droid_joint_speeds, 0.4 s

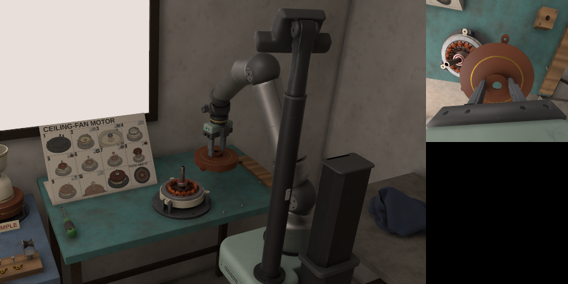R joints -29 21 -32 109 14 54 -25, 505 17 1007, 0 0 -100, 27 -96 0, 48. Torso joints 520. Camera -845 798 1748, 79 -45 -41, -47 -88 6

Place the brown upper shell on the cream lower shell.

[-0.31, -0.04, 0.09, -0.26, -0.10, 0.26, 0.50, 0.65, 0.000]
